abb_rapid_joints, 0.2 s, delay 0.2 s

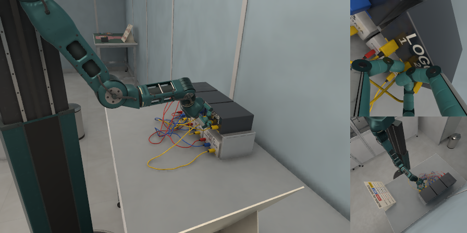R joints -72 24 69 34 -66 46, 223 576 146, 33 69 -65, 92 -8 38, 16, tips 0 -17 139, -13 -7 125, -15 9 137. Torso joints 827. Base. Camera 771 -195 596, -64 64 -42, 70 72 3
MoveAbsJ [-72.1,24.0,68.5,33.6,-65.7,45.5], vmax, fine, tool0;
g_MoveTo 16.3;
Set_thumb [0.0,-16.9,139.2];
Set_index [-12.8,-7.4,124.6];
Set_middle [-15.3,8.8,137.4];
Set_torso [827.4];
Set_base [0.0,0.0,0.0];

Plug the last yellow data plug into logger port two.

MoveAbsJ [-72.2,22.0,71.7,33.2,-66.0,45.8], vmax, fine, tool0;
g_MoveTo 0.0;
Set_thumb [0.0,-12.5,136.5];
Set_index [-6.7,-3.9,129.5];
Set_middle [-10.3,5.8,135.3];
